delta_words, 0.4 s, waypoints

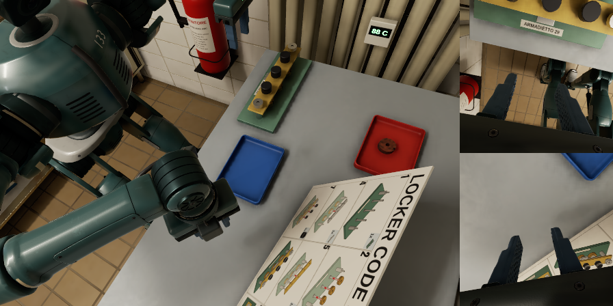R -107 528 152, 0 100 0, 90 0 43, 38. L -46 488 625, -1 100 0, -48 0 -88, 50. Base. Camera 655, -12 86 50, 99 14 0

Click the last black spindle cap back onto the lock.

done
